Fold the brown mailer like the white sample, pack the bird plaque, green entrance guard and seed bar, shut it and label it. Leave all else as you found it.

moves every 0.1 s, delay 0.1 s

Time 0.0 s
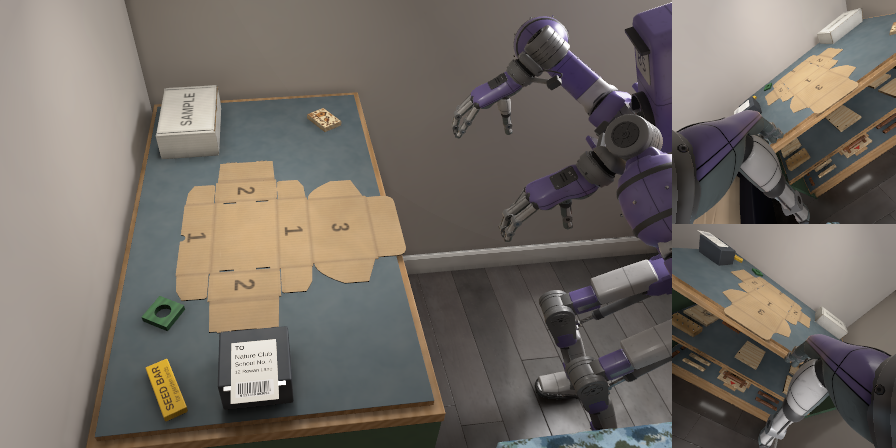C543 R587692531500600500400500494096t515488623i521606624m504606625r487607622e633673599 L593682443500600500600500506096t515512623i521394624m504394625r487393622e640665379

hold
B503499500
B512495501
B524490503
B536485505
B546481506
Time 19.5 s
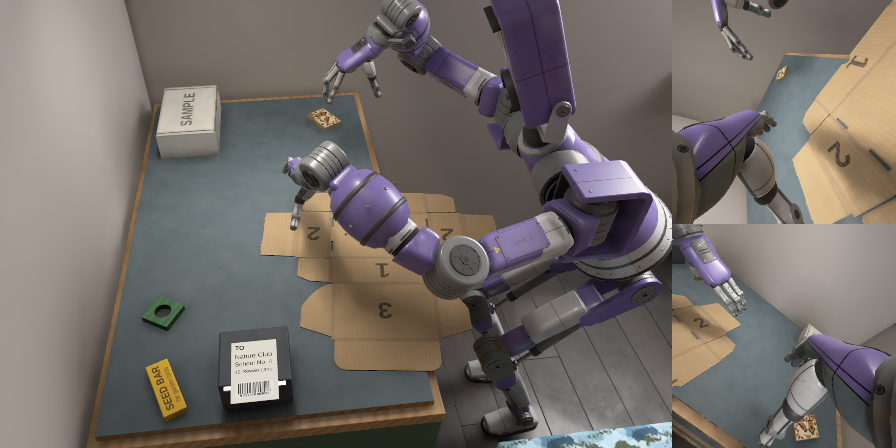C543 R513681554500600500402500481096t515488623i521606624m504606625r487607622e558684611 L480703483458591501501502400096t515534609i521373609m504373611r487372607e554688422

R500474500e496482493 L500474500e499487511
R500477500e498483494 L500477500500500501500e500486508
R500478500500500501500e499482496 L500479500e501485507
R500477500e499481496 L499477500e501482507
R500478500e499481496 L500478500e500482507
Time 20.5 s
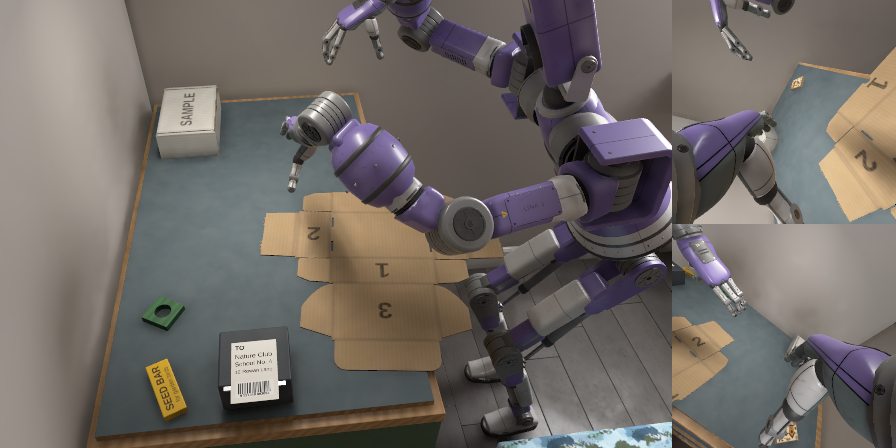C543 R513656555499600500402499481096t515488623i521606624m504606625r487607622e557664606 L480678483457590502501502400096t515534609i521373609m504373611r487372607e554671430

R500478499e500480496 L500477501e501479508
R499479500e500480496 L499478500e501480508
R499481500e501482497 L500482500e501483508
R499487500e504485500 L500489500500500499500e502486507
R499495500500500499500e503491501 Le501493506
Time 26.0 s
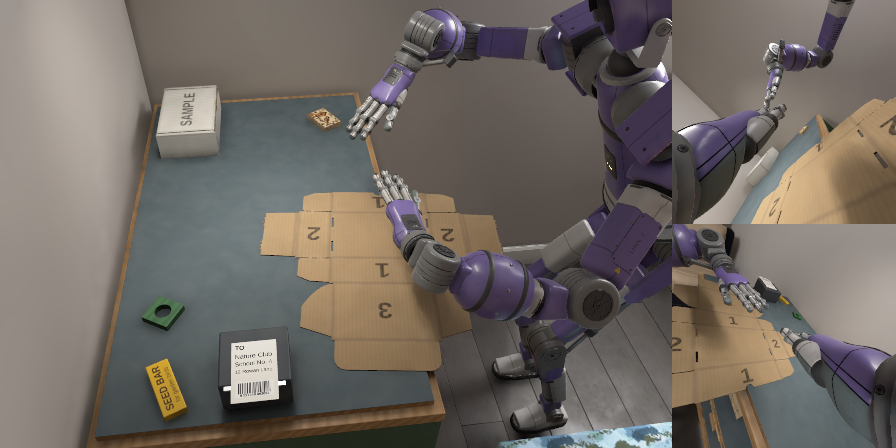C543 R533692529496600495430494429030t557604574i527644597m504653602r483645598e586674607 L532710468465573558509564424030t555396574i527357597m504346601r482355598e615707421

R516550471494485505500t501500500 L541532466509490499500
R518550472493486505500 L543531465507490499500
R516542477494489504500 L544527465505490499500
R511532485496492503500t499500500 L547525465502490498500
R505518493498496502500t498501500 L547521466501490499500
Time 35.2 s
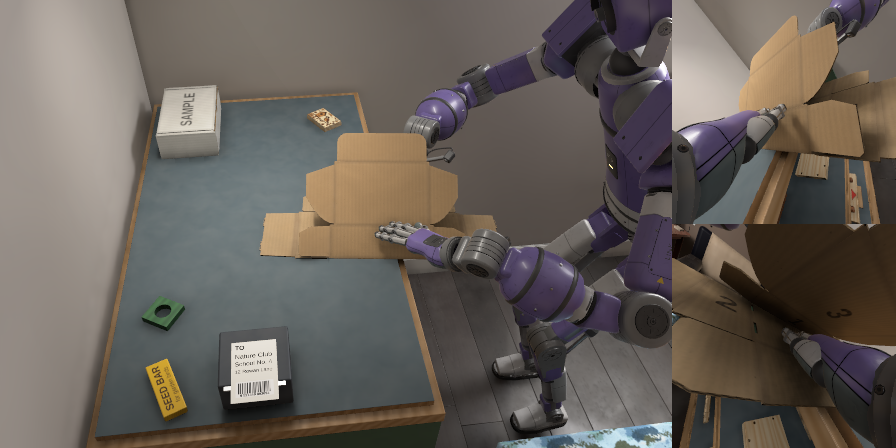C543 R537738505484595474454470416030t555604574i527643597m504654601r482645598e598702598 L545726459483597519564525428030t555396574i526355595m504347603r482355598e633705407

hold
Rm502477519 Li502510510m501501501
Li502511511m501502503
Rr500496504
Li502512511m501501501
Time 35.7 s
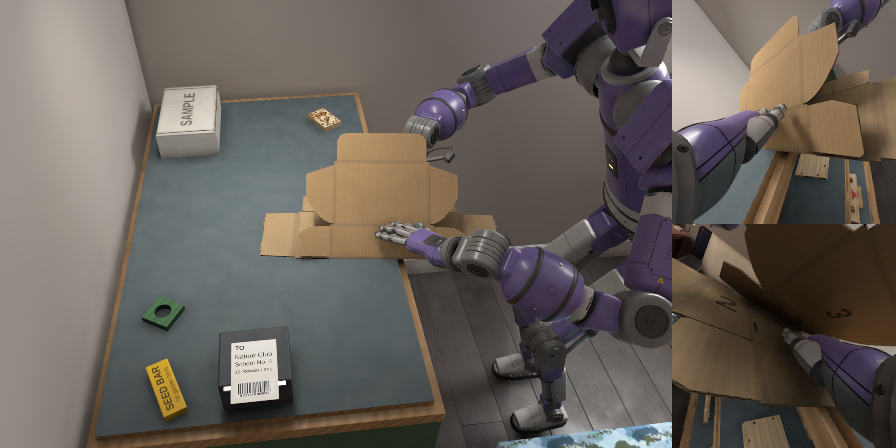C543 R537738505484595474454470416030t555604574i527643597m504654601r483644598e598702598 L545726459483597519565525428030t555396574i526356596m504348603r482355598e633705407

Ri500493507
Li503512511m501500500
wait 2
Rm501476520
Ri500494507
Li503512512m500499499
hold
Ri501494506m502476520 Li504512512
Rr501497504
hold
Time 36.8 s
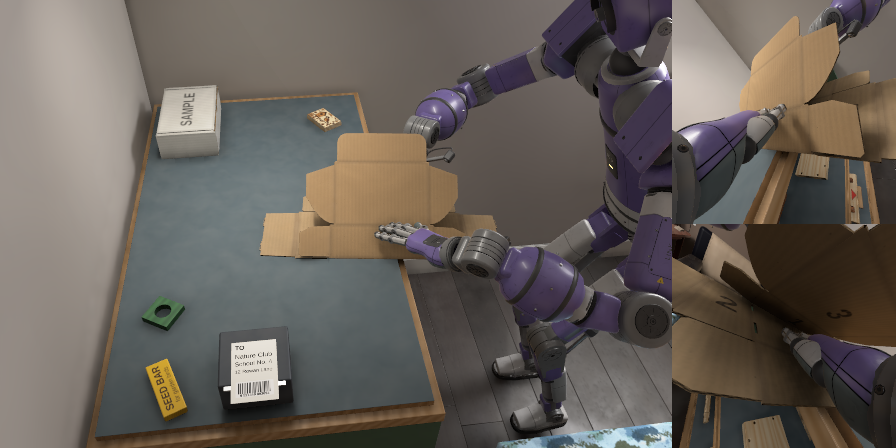C543 R537738505484595474455470416030t555604574i527643597m504654601r482645598e598702598 L545726459483597519565525428030t555396574i526356597m505347602r482355598e633705407

hold
hold
Rm502475521r500497503
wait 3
Li504513511
Rm502474521
hold
Ri500493507m502474522 Li504513512
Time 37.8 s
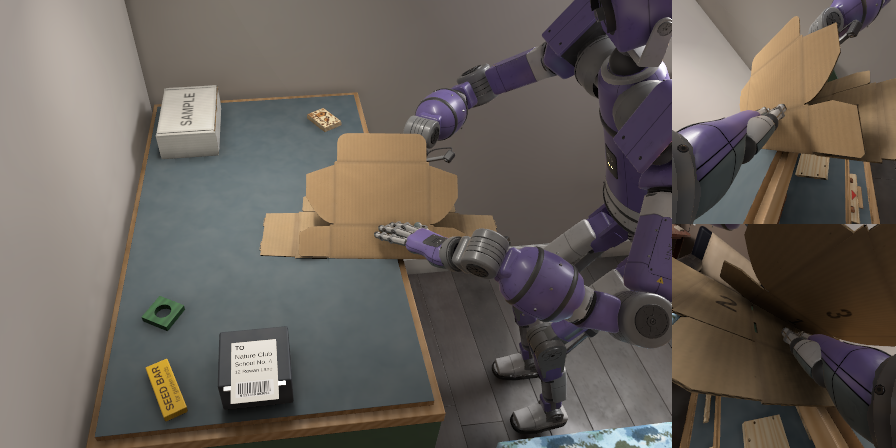C543 R537738505484595474454470416030t555604574i527643597m504654601r482645597e598702598 L545726459483597519565525428030t555396574i526357596m505347602r482355598e633705407

Li504512512
Rm502473522
L501505498i504513512
L503503495497501498500
L510500485499501499500
Rm501473521 L518498475501501501500
L525501467502501503500i502509507
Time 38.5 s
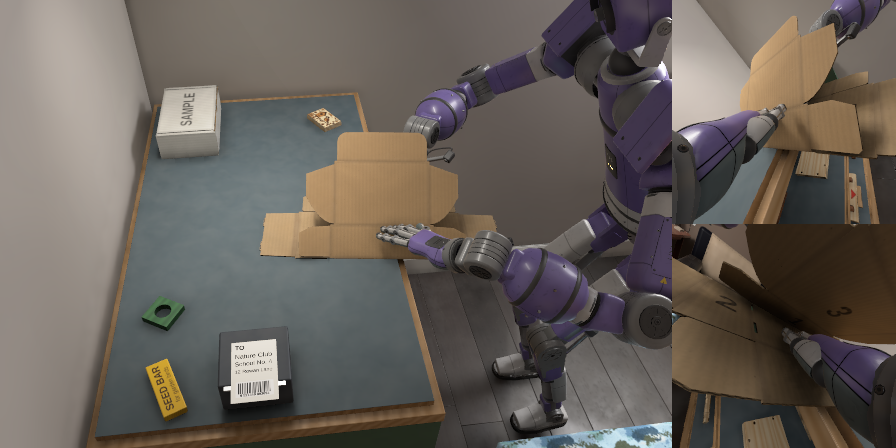C543 R537738506484595474455470416030t555604574i527643597m505654601r482645597e598702599 L547726456483597519565525428026t555396574i528363603m505347602r482355598e636704405

L530505463504502504500i501505504
L534507466504506503500i499498499
L534507470503508502500i497489491
Rm502473521 L522504482501506501500i497487489
L506502494i498491492
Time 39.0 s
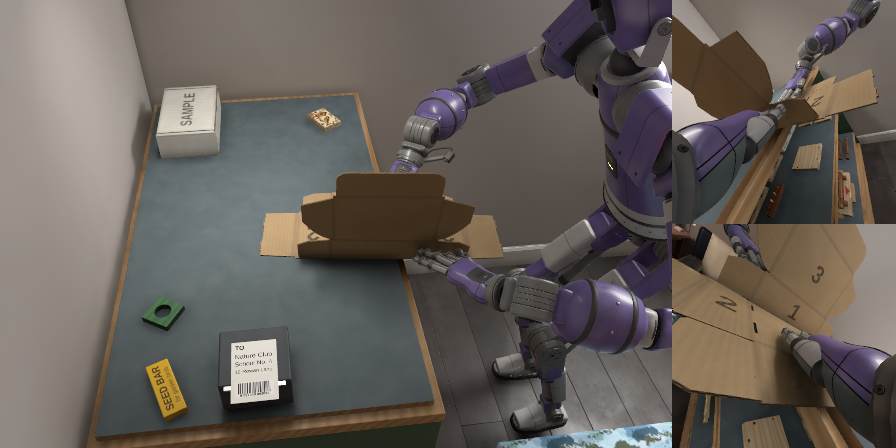C543 R537738505484595474455470416030t555604574i527643597m504654602r482645598e598702599 L564727439479594527558534426025t555396574i529366606m505347602r482355598e657697398

Rr501497503 Li499496495
Ri501494507
Rm501473522 Li500500499
Ri500494506 Li500501500
Ri500495506 L498501499i500501500
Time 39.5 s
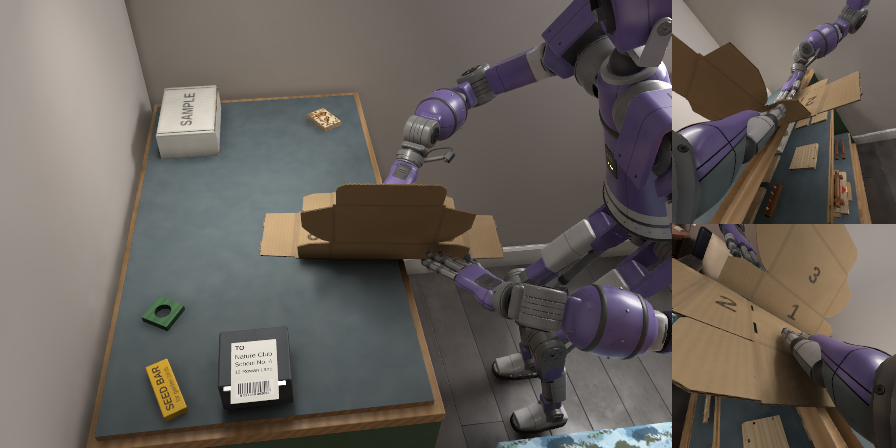C543 R537738505484595474455470416030t555604574i527643597m504654602r483644598e598702599 L566728438479594527556534425028t555396574i527359601m505347602r482355598e659697397

L497502499i500496495
Ri500495505m501472522
Ri500491509
Ri500492508
Ri500495505
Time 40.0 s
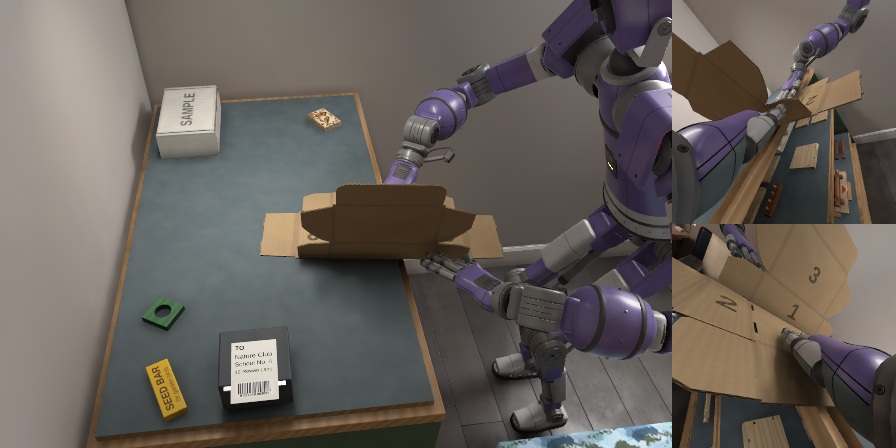C543 R537738505484595474455470416030t555604574i527643597m504654601r483645597e598702599 L565728437479594527556534425028t555396574i526359601m505347602r482355598e658697398

L509500495500506500500i500501500
L527499487500516500500i501497496
Rr500497503 L538498484500522500500
L539496487500523499500
Rr500497504 L533492500498517498500i500497496
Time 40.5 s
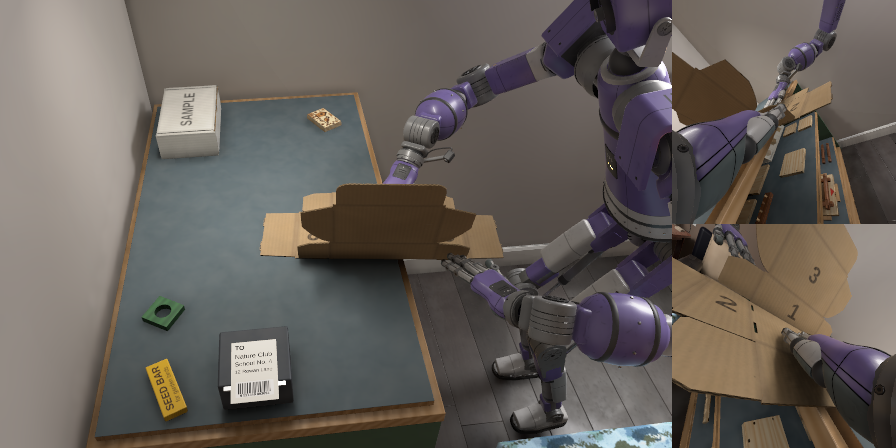C543 R537738505484595474455470416030t555604574i527643597m504654602r482644598e598702599 L576727433484594531540534415028t555396574i527360601m505347602r482355598e662694396

Rm502471522 L524486517497509498500
Rr500498503 L516482531496502498500i500501500
L511480540495498497500i500497496
Rr500498502 L508482538495497498500
L505487527497497499500
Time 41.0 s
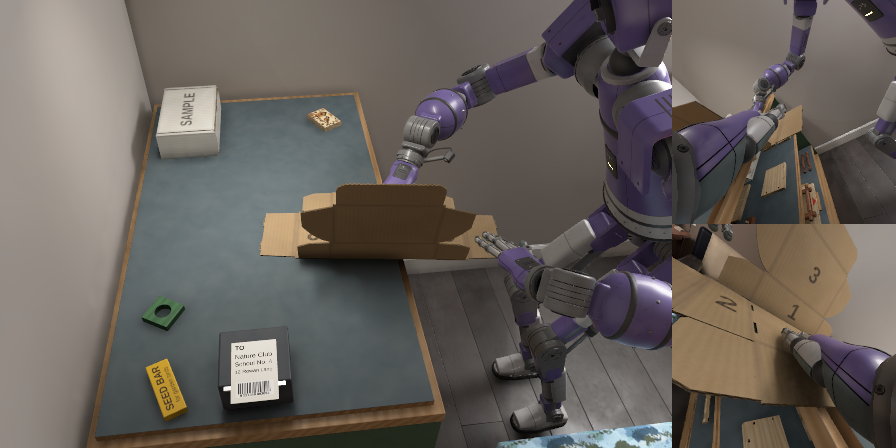C543 R537738505484595474455470416030t555604574i527643597m504654602r482645598e598702599 L589719443492596526528527408027t555396574i526361603m505347602r482355598e667689394

Rr500499502 L502492516499498499500
Rr500498503
Rr500498502 L499500502i500501500
L499501500i501497496
hold
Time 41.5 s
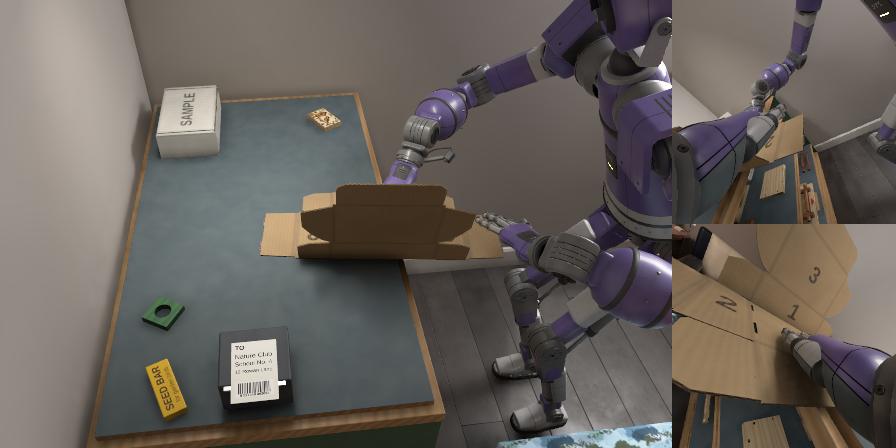C543 R537738505484595474455470416030t555604574i527643597m504654602r482645598e598702599 L590715451492597523531524408028t555396574i526360602m505347602r482355598e666687392

Lt503502501i500497496
Lt519519511i498506506m499507506r500502502
Lt521547530i496520516m499519515r502510509
Rm501472522r500499500 Lt499575543i496524517m499533519r504523517
Rr500499500 Lt455588539i497525514m500533516r504524517
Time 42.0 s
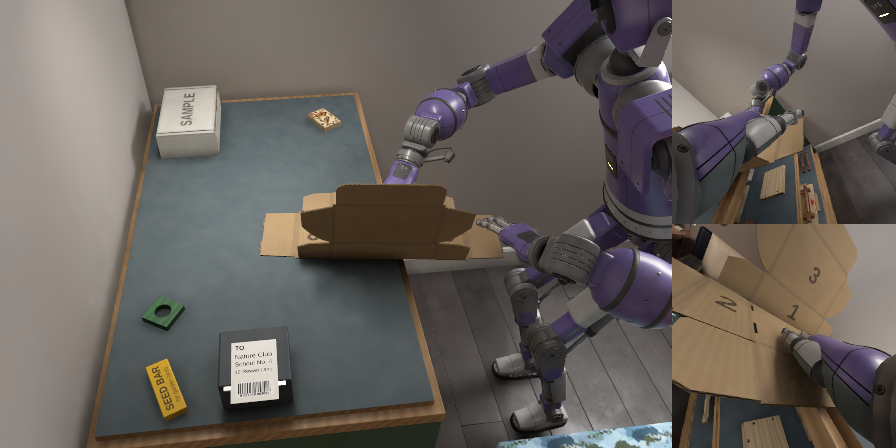C543 R537738505484595474455470416029t555604574i527643597m504653602r482644599e598702599 L590715451492597523531524408044t577427595i523376615m504361614r484362605e666687393

Rr500499500 Lt442569520m500523508r503524513
Rr500499499 Lt460539503m500514503r502517507
Ri500496504m502472522r500499499 Lt485518496r501510503
Rr500500498 Lt492507498
Rr500501497 L494500504500498500500t494494500i500505501m500506500r500506500
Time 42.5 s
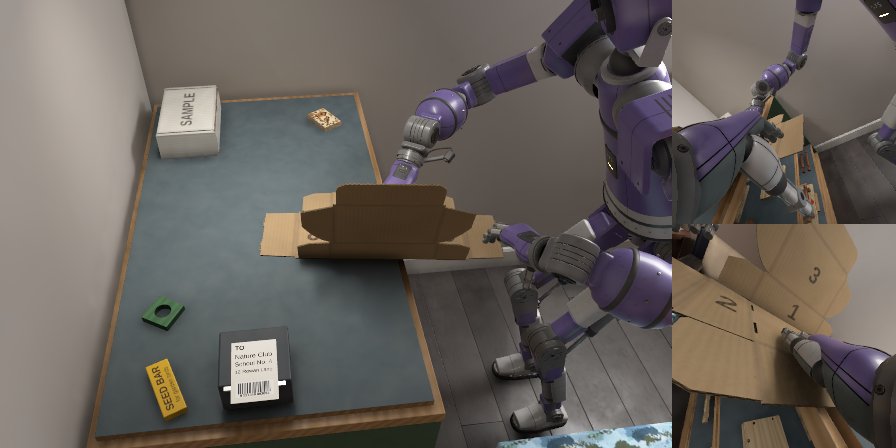C543 R537738505484595474455470416030t555604574i527643597m504653602r482644598e598702599 L590715451492597523531524408096t521511624i521395624m504393626r488393621e666687393

Rr500502496 L488500511500494501500t496486501i500511501m500512500r500511500
Rr500502495 L478500521501488501500t498485501i500513501m500511500r500512500
Rr500503494 L467500532502483501500t499487500i500511500m500511500r500512500e473511502
L460500540502479502500t500494500i500511500m500512500r500512500e464526512
Ri500495506r500499502 L457500544503477503500t500494500i500503500m500510500r500505500e458542527
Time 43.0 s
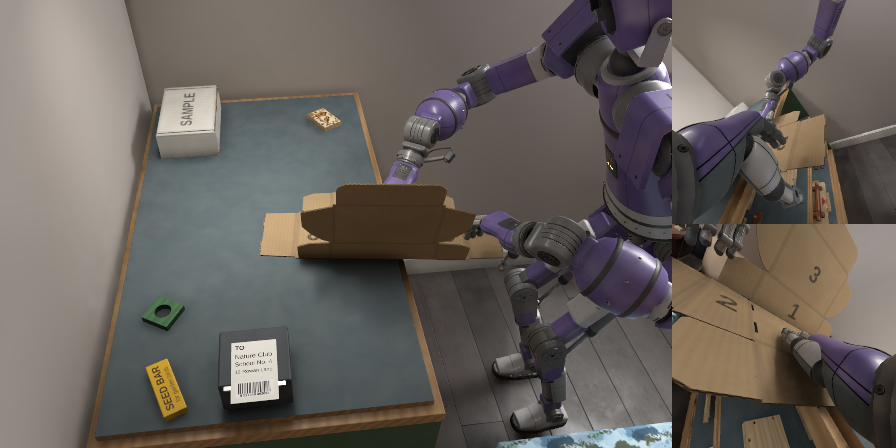C543 R537738505484595474454470416030t555604574i527644596m504654601r482647593e598702599 L580716462487597522549526417069t515494624i521411626m504409626r488409622e659689392

L455499545503477503500t500497500i500504500m500505500r500505500e454550539
L455498546503477503500t500495500i500501500m500499500e452550551
Rr500499502 L455498544503476503500t501486499i500508499m500502499
L455498541503475503500t500499500i500500499m500501500
L455497529502472503500t500504500i500499500
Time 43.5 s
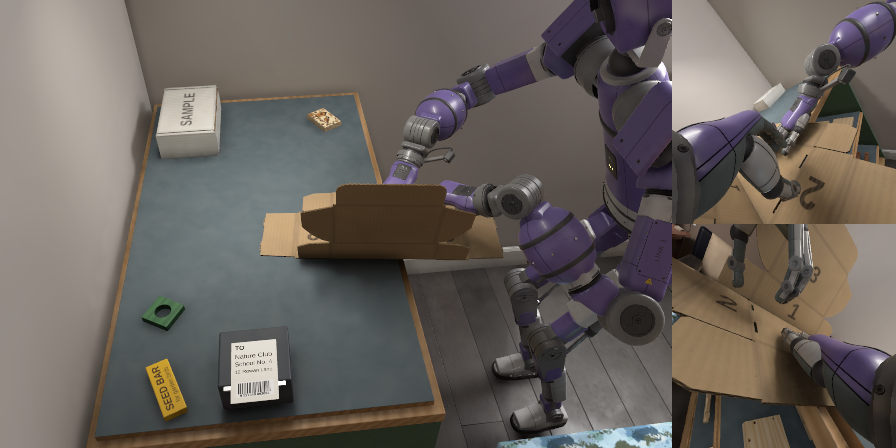C543 R537738506484595474455470416030t555604574i527644596m504654601r482646596e598702599 L556715486473595518578532446050t515483624i521419625m504416625r488416622e635712415

Ri500494506 L455495509501467504500
L454495491501464505500
Rm501470523 L453497479501463505500
L455504476500469504500t500501500e481498526
L461515480500479502500e484493506
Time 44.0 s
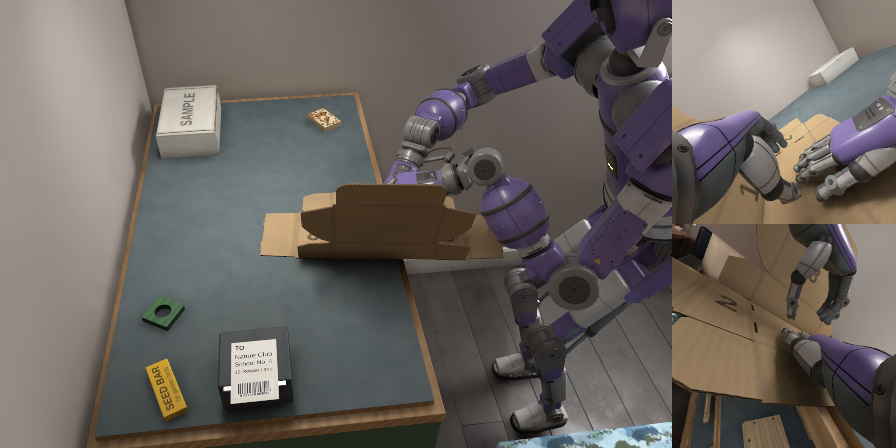C543 R537738505484595474455470416030t555604574i527644596m504654601r482646596e598702599 L531712485461592500592539500058t515489624i521416625m504416626r488416622e620721442

L470522486500489501500e492495499
Ri500494506r500499501 L483523493500496501500e501500499
L492519497
Ri500494507r500499501 L497514498
Rr500498501 L498514499
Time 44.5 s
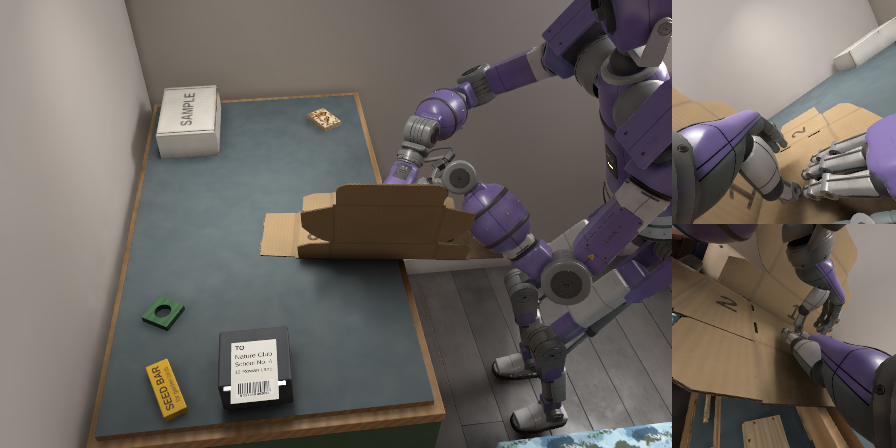C543 R537738505484595474455470416030t555604574i526643597m504654601r482646597e598702598 L521720480459591495590541513056t515487624i521416625m504416626r488416622e616719444

Ri501494507r500498502 Lt500504501
Rm502471523 Lt500507501
Ri501495506r500497503 Lt500510501
Rr500498502 L498511498t499512501
Ri501495505 L498512498t499514501
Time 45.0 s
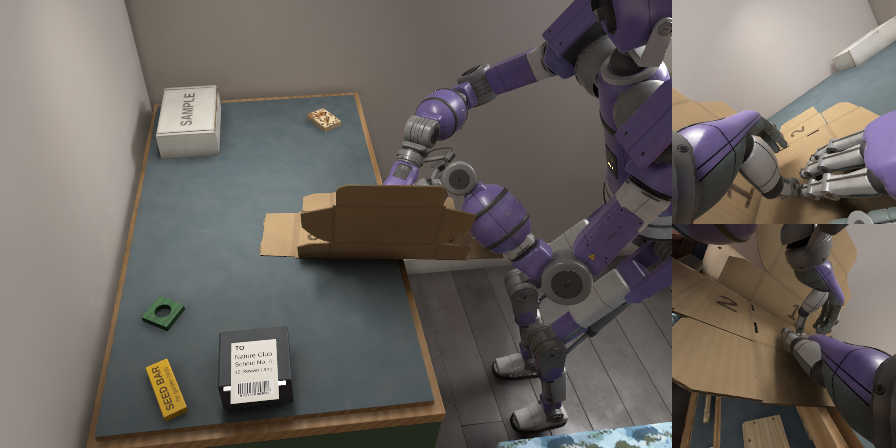C543 R537738506484595474455470416030t555604574i526644597m504654601r482645597e598702598 L521720480459591495590541513051t516482624i521416625m504416626r488416622e617719444

Ri501494506r500497503 L498514498t499515501
Ri501495505m503470523 L498516498t499516501
L499517498t499518501
Ri501494506r501497504 L498518498t499519500
L498518498t499521500
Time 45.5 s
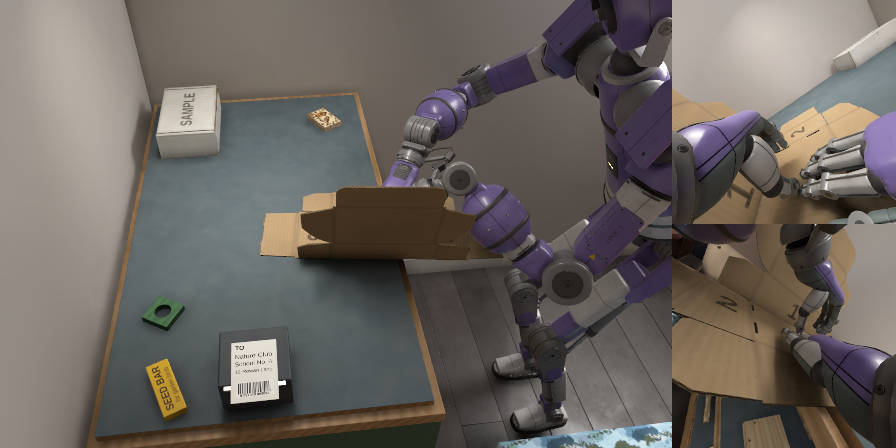C543 R537738505484595475454470416030t555604574i527644597m504654601r482645597e598702598 L521720480459591495590541513051t515482624i521416625m504416626r488416622e617719444

Lt499523499
Ri501494506r500498502 Lt499524499
Rr500498502 Lt499526499
Lt499527499
Lt499528498
R502513503 Lt499528498
R501504502r500498503 Lt499528497
R502491505507499495500 Lt499528497
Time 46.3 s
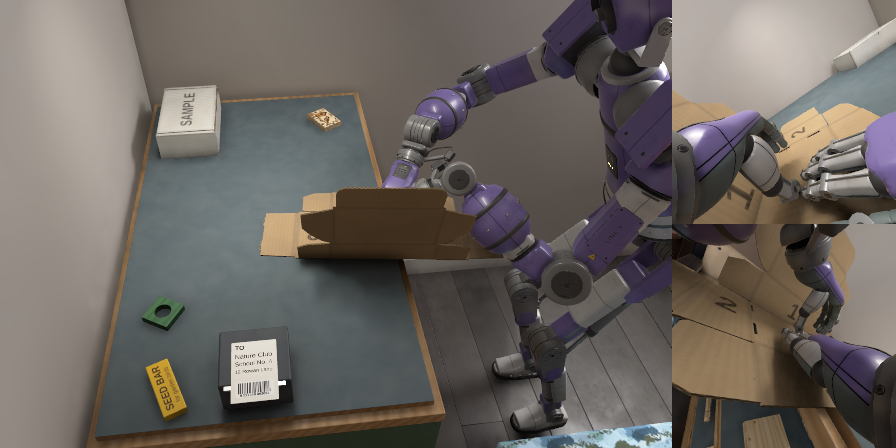C543 R537737505485596475454471416029t555604574i527642598m504653603r483644598e597702598 L520720480459591496590542513053t516485624i521416625m504416626r488416622e617719444

R503479511505498497500i501496504m502473520r500501500
R506479524501496501500i500502498m502474517r500501498
R511490541495493506500i499505495m500485508r500501498 L501518499t498525498
R514500549491492508500i499505495m500498501 Lt499523498
R514505550490492509500m498519489 Lt499521498
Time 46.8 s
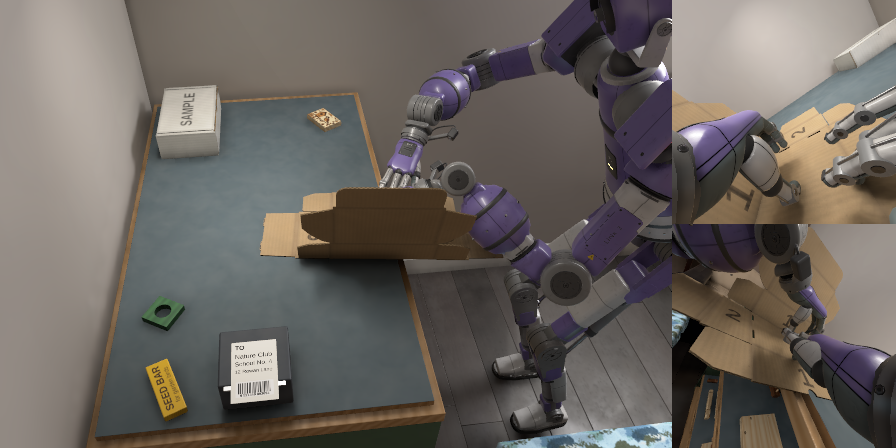C543 R542729518482594471462466414013t556604574i527642599m507622625r483644598e601695609 L520720480459591496590541513055t516486623i521416625m504416626r488416622e616719444

R513507548490493509500m498524485e542491529 Lt500519499
R512511549490493509500m498519486e548506518 Lt500517499
R513514549490493510500m499510491e547517507 Lt500516499
R510522539491494509500m500506494e538524496
R507534524494496506500m500505494 L500516499
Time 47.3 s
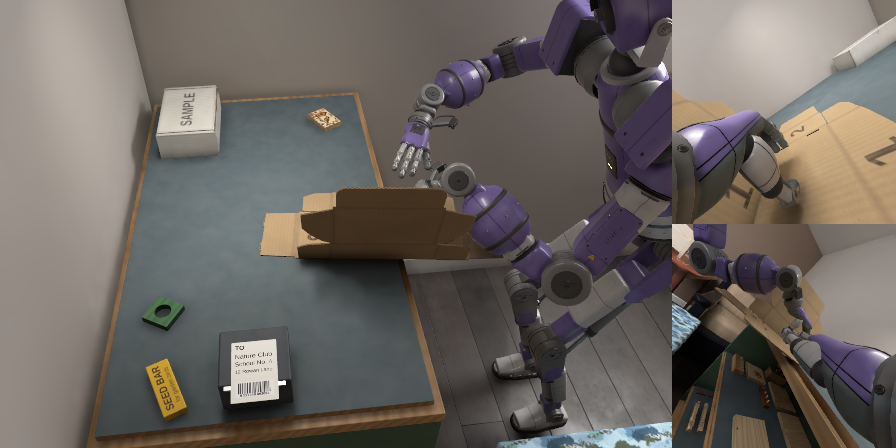C543 R549734543471582451482445418027t555604574i527643597m504649607r483644598e625693622 L521721480459591495590541513053t516485620i521416625m504416626r488416622e617719444

R503536509497498503500 L499516499t500517501
R501532500 L500517499
R499519497
R499509498 Lt501517501
L499517498
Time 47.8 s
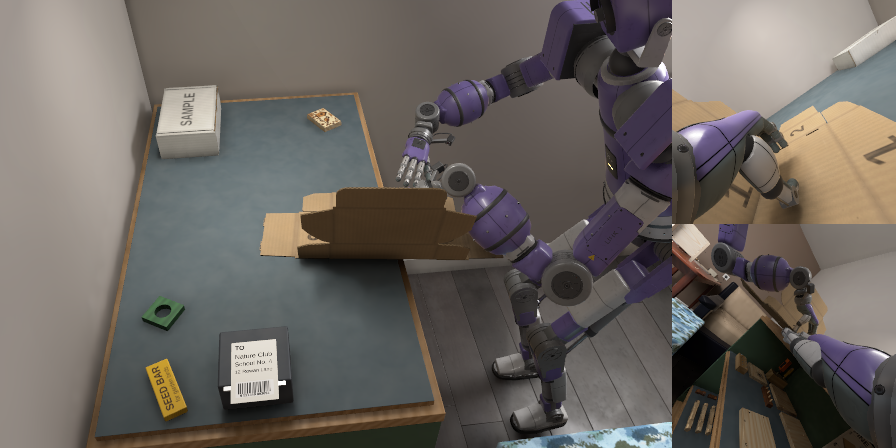C543 R550748546469579447486441421029t555604574i527643597m504653602r483644598e632705615 L521721480459591495590541513053t516484620i521416625m504416626r488416622e617719444

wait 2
L499517499
R498501500
R497502500
R497502500
hold
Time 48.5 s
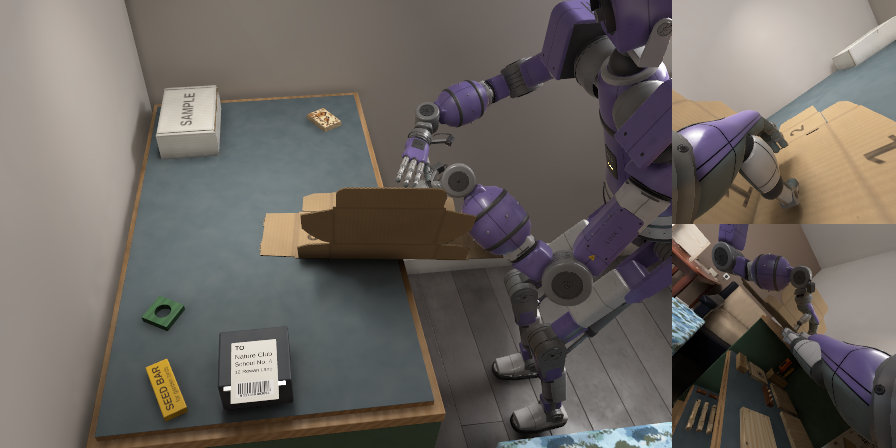C543 R550748546469579447486441420029t555604574i527643597m504653602r483644598e631705615 L521721480459591495590541513053t516484619i521416625m504416626r488416622e617719444

hold
R497503495499500500500
R495505488
R492507481498500501500
R490509475496500503500
R490510472496500503500
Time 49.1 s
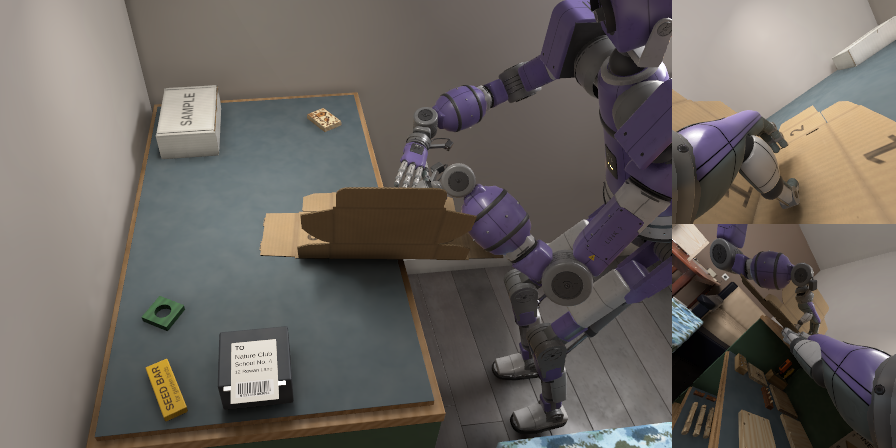C543 R548750541468578445487439422029t555604574i527643597m504653602r483644598e630708612 L521721480459591495590541513053t516484619i521416625m504416626r488416622e617719444

R491510472497500502500e491513480
R492508478498500502500e492509485
R494506485498500501500e495507489
R497500493
R498494499501500500500 Lt501517502
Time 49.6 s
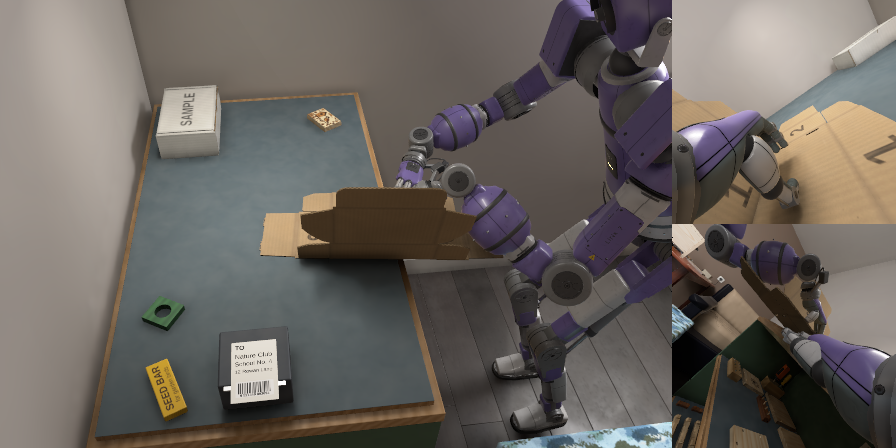C543 R544754529465573441490434425029t555604574i527643597m504653602r483644598e626715602 L521721480459591495590541513053t516484619i521416625m504416626r488416622e617719444

R499487502502500499500
R499481503503500498500
R500478503505500496500
R500477502507500494500
R499475501508500491500m499503497
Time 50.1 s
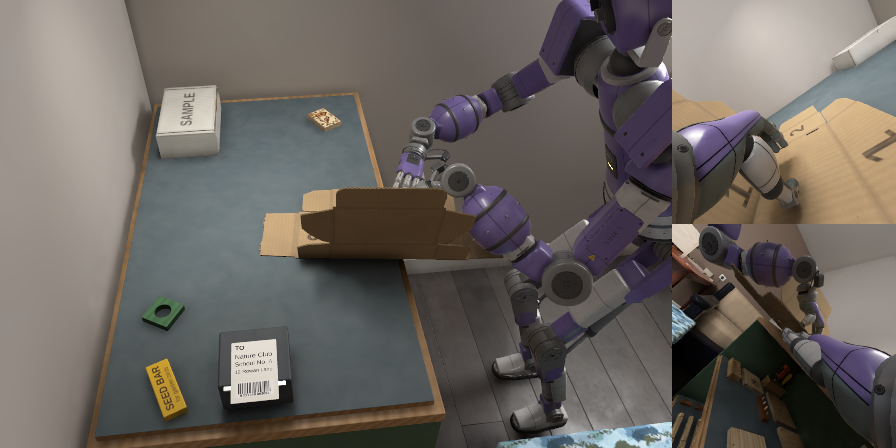C543 R545746529467577445488439422028t555604574i527643597m505651604r483644598e624710608 L521721480459591495590541513053t516484619i521416625m504416626r488416622e617719444

R498472498508500489500r499501499
R495471493509500488500m497505495e472469513
R491470488509501488500m496505495r499501499e467473504
R487473479509501489500i499503497m496506493 Lt502517502
R484476471509502491500m496508490
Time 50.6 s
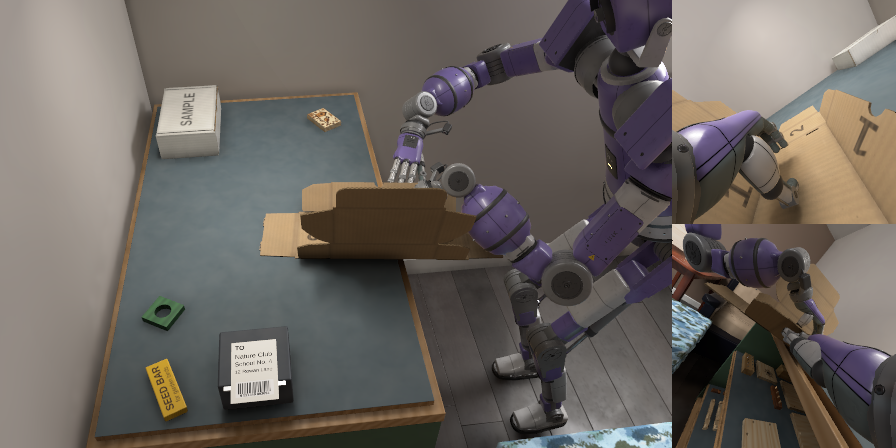C543 R545733528483590460478457412025t555604574i527641599m506647610r482644598e611694616 L521721480459591495590541513053t516484619i521416625m504416626r488416622e617720444

R485486468508501494500i499503496m496509489
R487496469507500496500i500500499m497509490
R491503474506500497500i500499500m499508490
R495505483i500499501m501506493
R497503490
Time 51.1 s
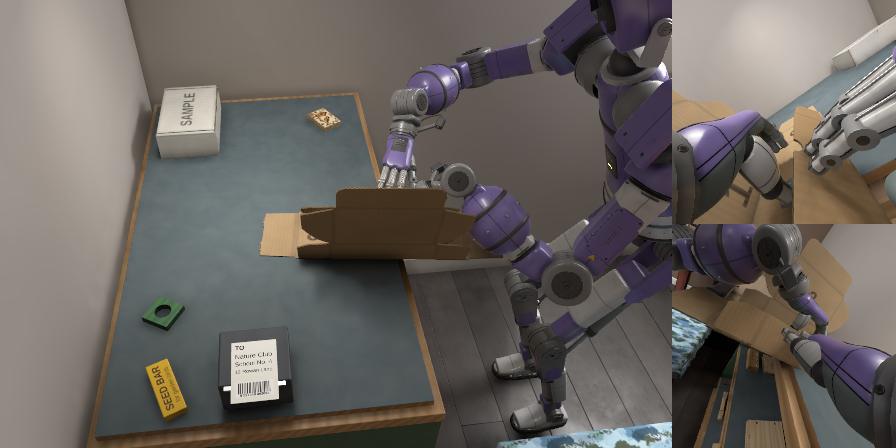C543 R539727515493596473473472408029t555604574i526644596m502653602r482645597e596693605 L521721480459591495590541513053t516484619i521416625m504416626r488416622e617720444

R498502498502500499500m502504495 L499517499
R499498507503499499500i500499501m502501499
R498494516504499499500m502498503
R496491527506500498500m502495507
R494488535508500498500i501499502m502494508
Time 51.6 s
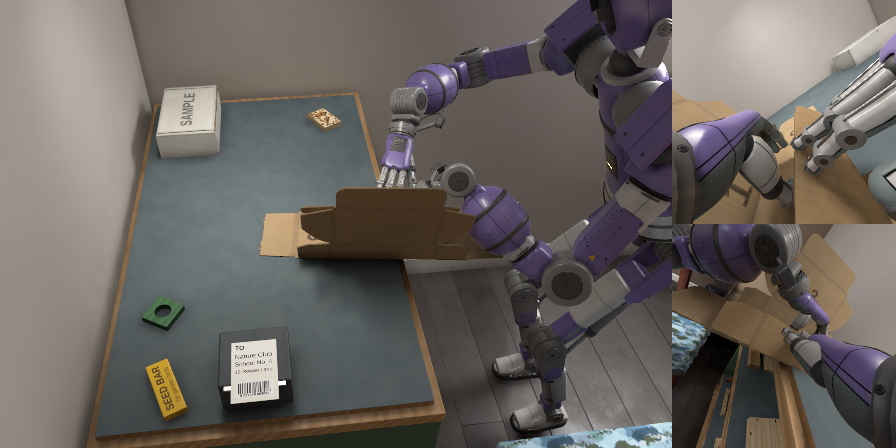C543 R539725517493597476473476407033t555604574i526643597m503661592r482645597e595692605 L521721480459591495590541513053t516484619i521416625m504416626r488416622e617720444

R492483533507500498500i500501500m502494508
R491477524506500498500i500501499m501495505
R491468512505500498500
R492463502504500498500m500500501e485481496
R493468497m500501499e486484494
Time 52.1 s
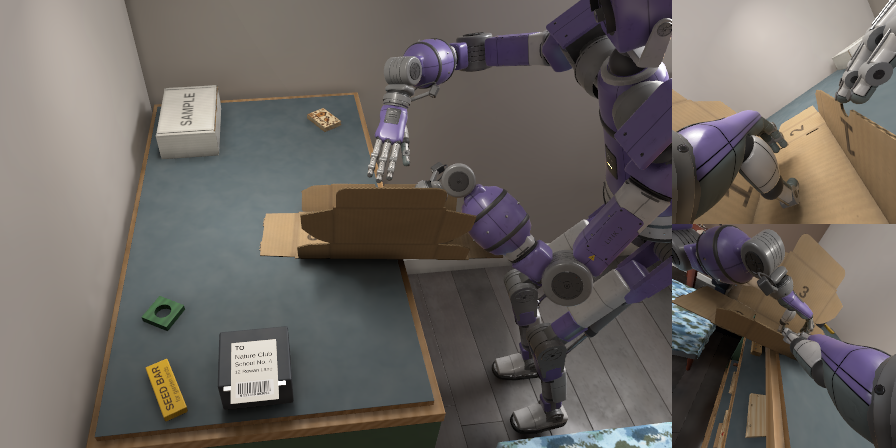C543 R536714531496599487472487405029t555604574i527643597m505652603r482645597e594683611 L521721480459591495590541513053t516484619i521416625m504416626r488416622e617720444

R495478497501500499500
R496489499
Rm500499500
Rm500503496
hold
